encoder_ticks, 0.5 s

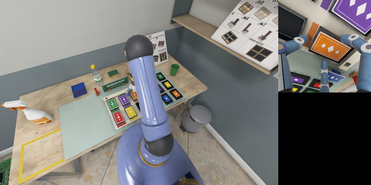R joints 7 37 -8 115 10 28 -23, 467 -99 53, 1 0 -100, 100 0 1, 76, tips 0 -46 146, 40 23 146, -40 22 146. Torso joints 544. Base. Camera 5 116 780, 52 -28 -81, -47 -88 0
2129,2471,1958,3354,2166,2370,1789,76,0,-46,146,40,23,146,-40,22,146,544,0,0,2048

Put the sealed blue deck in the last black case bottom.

2148,2474,1954,3313,2160,2408,1776,77,0,-46,146,40,23,146,-41,24,146,544,0,0,2048
